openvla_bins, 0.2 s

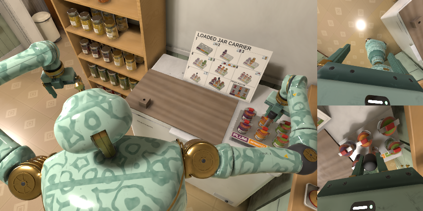R 516 49 940, 3 60 80, 72 55 -44, 33. L -371 -51 856, 4 59 80, 99 -11 3, 110. Base. Camera 968, -4 -60 -80

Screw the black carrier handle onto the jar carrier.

128 128 128 131 177 193 46 128 128 128 128 128 128 255 128 128 128
